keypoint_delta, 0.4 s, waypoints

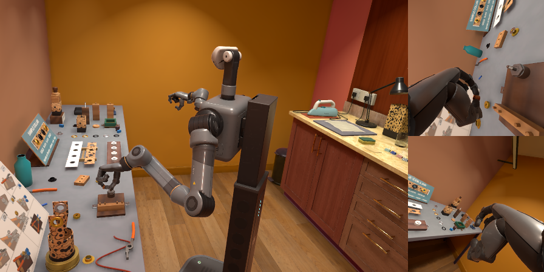R -151 502 1880, -48 82 31, -68 -57 45, 16, tips 17 24 108, 26 69 109, 6 44 75, -13 40 67. L -376 698 1152, -32 86 -40, 92 19 -34, 1, tips 17 -32 107, 25 -55 109, 6 -44 65, -13 -42 59. Base. Camera 809, 3 34 94, 100 -9 0

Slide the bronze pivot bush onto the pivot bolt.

R500500500497498503503503498t500500501i501500500m500500500r500500500 L505511583485499509495501510t501496499i500504498m500500501r500500500 B500500500
